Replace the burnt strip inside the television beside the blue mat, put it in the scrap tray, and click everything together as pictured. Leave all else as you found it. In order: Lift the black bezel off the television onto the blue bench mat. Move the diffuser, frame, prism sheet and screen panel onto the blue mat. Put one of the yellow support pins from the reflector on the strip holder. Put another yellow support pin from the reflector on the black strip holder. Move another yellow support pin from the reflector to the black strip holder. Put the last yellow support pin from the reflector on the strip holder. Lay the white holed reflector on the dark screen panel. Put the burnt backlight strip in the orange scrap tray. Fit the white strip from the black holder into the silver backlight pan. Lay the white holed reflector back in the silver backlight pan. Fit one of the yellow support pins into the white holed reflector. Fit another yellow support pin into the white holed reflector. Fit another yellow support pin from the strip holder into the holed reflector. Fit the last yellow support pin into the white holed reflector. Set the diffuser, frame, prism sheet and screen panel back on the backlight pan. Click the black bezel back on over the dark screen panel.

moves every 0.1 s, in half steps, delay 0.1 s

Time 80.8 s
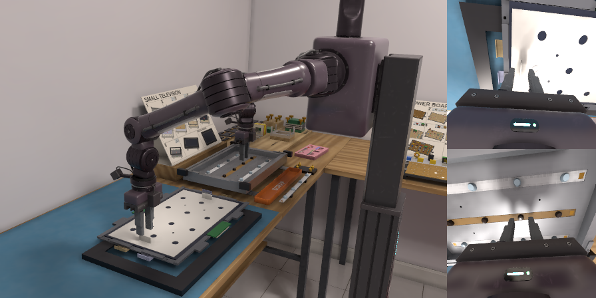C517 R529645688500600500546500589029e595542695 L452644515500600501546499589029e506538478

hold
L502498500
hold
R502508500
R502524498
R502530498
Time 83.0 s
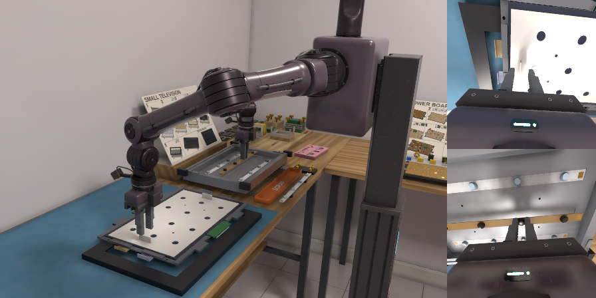C517 R529643687500600500546500589013e595542695 L452644516500600501546499589029e506538478

R559474451
R574494440
R579500435
R577500435
R577500435
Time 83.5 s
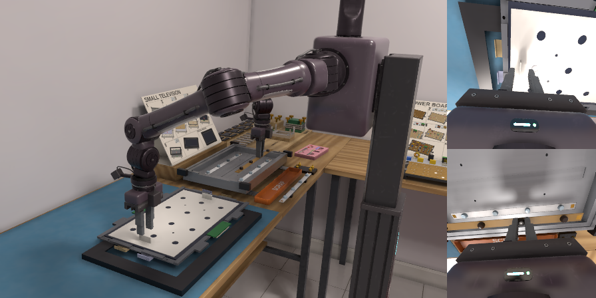C517 R546638672500600500546500589013e608539698 L453644516500600501546499589029e506538478

R577500435e532502501
R577500435e528498501
R570508442
R557526452
R539540468
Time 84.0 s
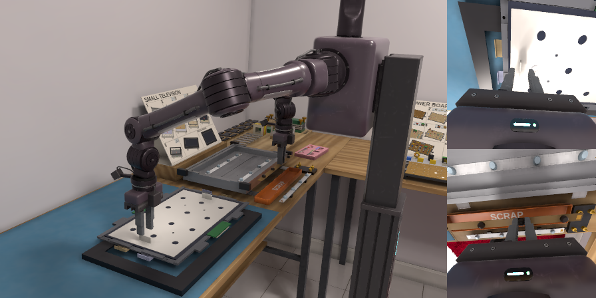C517 R566639655500600500546500589013e618540699 L453644516500600501546499589029e506538478

R521546486
R506540497
R502524500
R502510500
hold
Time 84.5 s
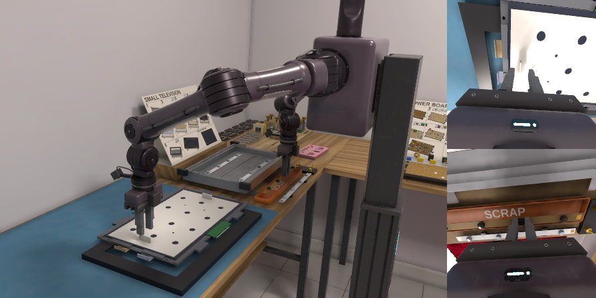C517 R569649652500600500546500589013e617544698 L452644516500600501546499589029e506538478

hold
hold
R500520504
R499540508
R501538508
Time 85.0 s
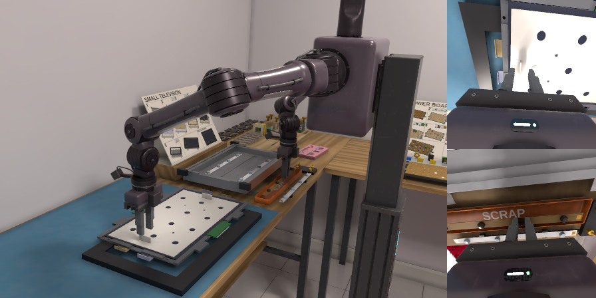C517 R569652653500600500546500589013e617545698 L453644516500600501546499589029e506538478

R501524506
R502510502
hold
hold
hold
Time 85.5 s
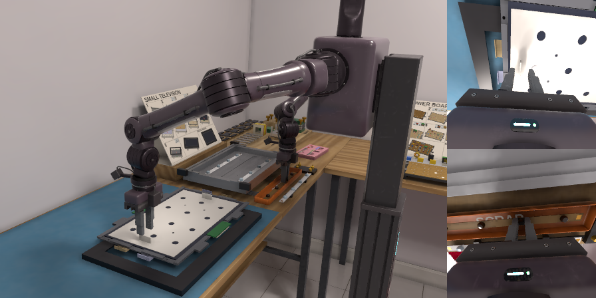C517 R569657654500600500546500589013e616548698 L453644516500600501546499589029e506538478

R502500502500500500515
hold
hold
hold
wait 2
R502494500
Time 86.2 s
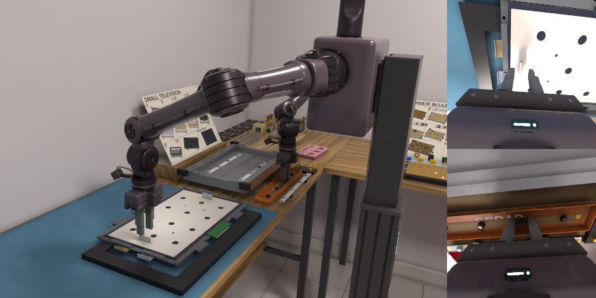C517 R569657654500600500546500589028e616548698 L453644516500600501546499589029e506538478

R504472500
R514452496e515476504
R545456487
R574474480
R572492480
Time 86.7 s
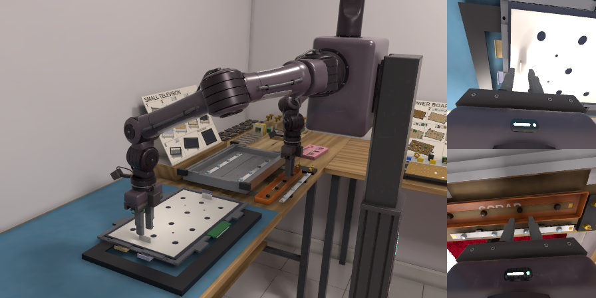C517 R576649652500600500546500589028e621544698 L452644516500600501546499589029e506538478

R551504486
R527510493
R508510499
R502506502
R502502500
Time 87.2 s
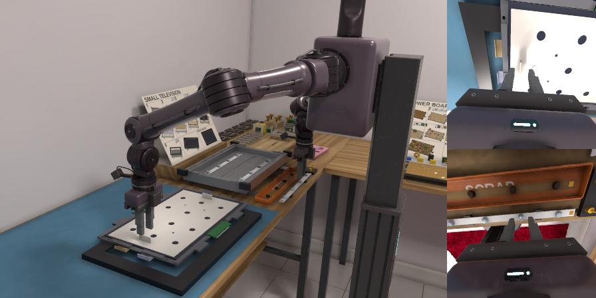C517 R585650650500600500546500589028e630543697 L453644516500600501546499589029e506538479

hold
hold
R502516500
R502532500
R502528500
